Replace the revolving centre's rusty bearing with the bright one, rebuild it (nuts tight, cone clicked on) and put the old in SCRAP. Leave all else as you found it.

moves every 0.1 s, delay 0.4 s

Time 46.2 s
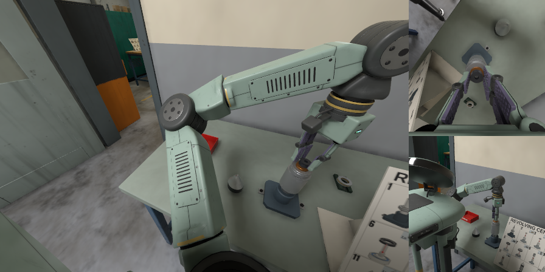C538 R569566311500600500457500590026e488541325

R499499501500447500500e500500500
R499499501500448500500e501501501
R499498501500448500500e500499499
R499498501500448500500e499498498
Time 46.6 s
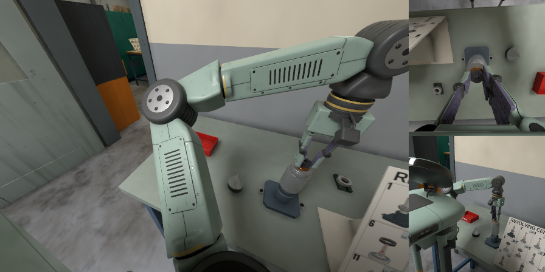C538 R569566311500600500407500536025e483533319

R498498501500447501500e500500500
R498498501500447501500e501501501
R498498501500447501500e500498499
R498498500500447500500e499497498
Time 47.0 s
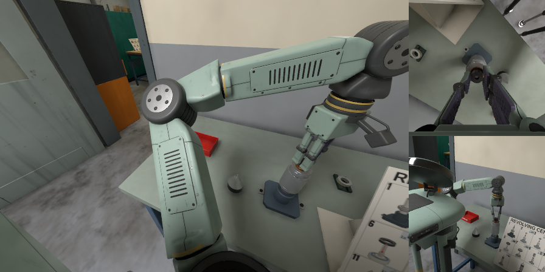C538 R569566311500600499404500470024e483532318

R498497500500447501500e500499500
R498497500500448501500e501501501
R498497500500447501500e502504503
R498497500500447500500e501502501
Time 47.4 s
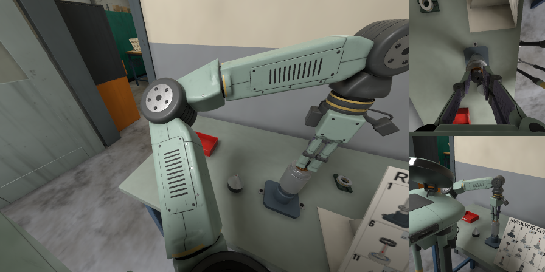C538 R569566311500600499459500409024e483532318

R498497500500447501500e501499500
R498497500500446501500e501499500
R499497499500451501500e501499500
R499497499500469500500
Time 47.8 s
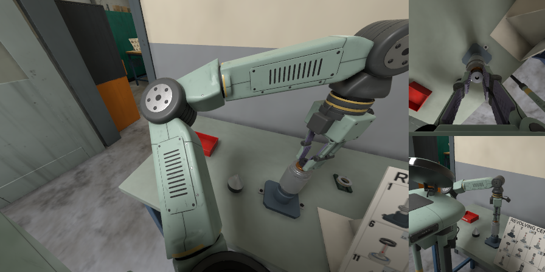C538 R569566311501600500533500406024e483533319

R499499500500488500500e500500500
hold
hold
R500494499500508500500
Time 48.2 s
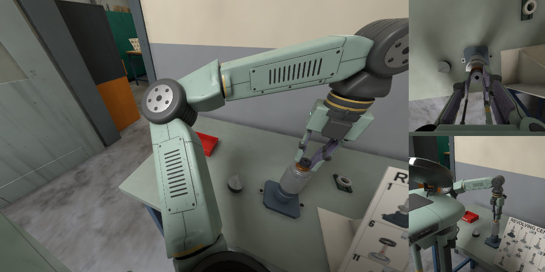C538 R569565312500600500584500446024e484532319

R499487500500516500500
R493482505500520500500
R486482512500520500500
R474488522500521500500
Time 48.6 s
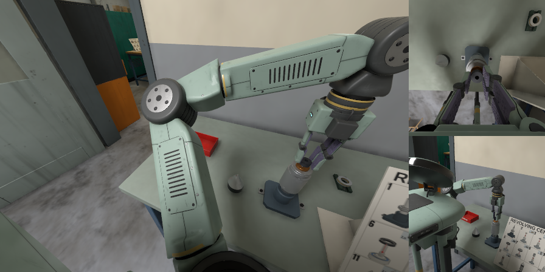C538 R569565312500600500593500463024e483533319

R464496530500520501500e475517500
R459504535500520501500e466513493
R458508536501520501500e462509487
R459513534501520500500e465511487
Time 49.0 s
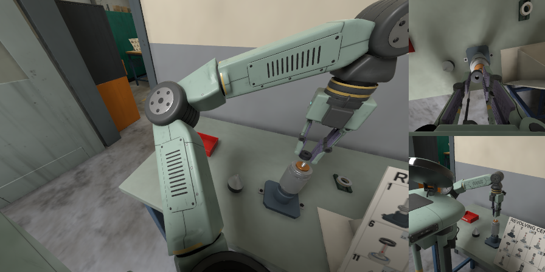C538 R566559314501600500581499441024e484535320

R461519533501520500500e467514488
R463526531500520500500e467510484
R466531528500520501500e468502479
R470537525501520501500e471501478
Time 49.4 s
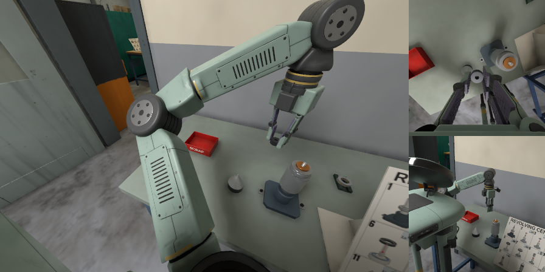C538 R551559327500600500560499420024e472541318

R475542521501520500500e476510485
R481547516500520500500e480514489
R485552512500521500500e483521494
R490554508501521500500e485528498
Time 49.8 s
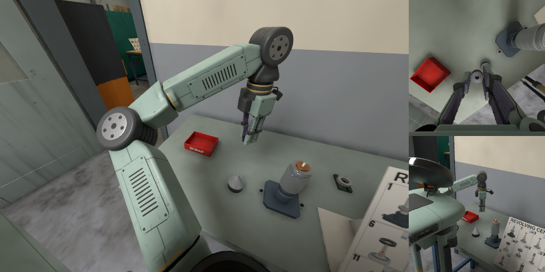C538 R537568339501600499538499408024e458545312

R494553505501520499500e488524498
R497545503500519500500e493511497
R498537501500519500500e495510498
R500526500500512500500
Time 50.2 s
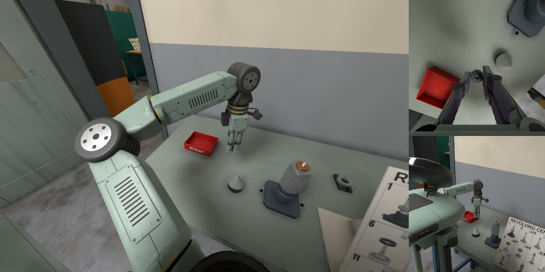C538 R526589347500600499507499400024e449550307

R501517499
R500509500500501500500
hold
hold
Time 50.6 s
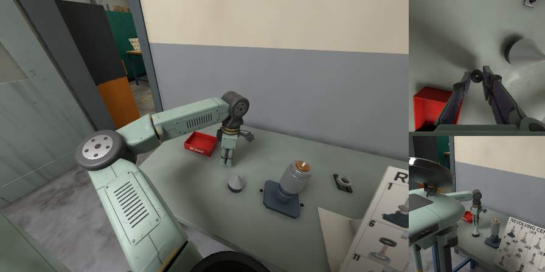C538 R525608349500600500478500402024e446558307

R500501500500500500511
hold
hold
hold
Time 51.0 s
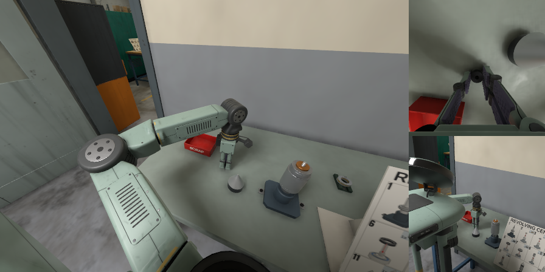C538 R525612349500600500474500403024e445560307

hold
hold
R501485500500507500540
R501468499500514500540
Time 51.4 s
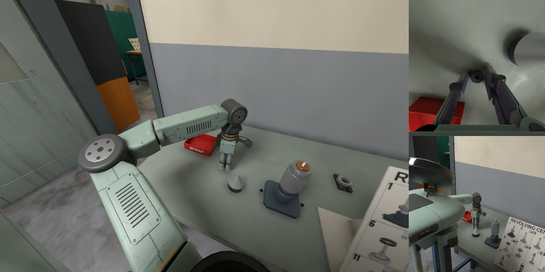C538 R525613349500600500474500403035e445560307

R503454497500517500540
R505449495500517500536
R509445493500518500500
R513447490500518500500
R518449486500518500500
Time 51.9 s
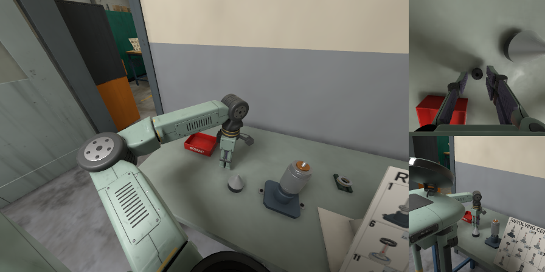C538 R525606348500600500465500406043e446558307

R522452482500518500500
R526458478500517501500
R531462474500517501500
R535470470499518500500
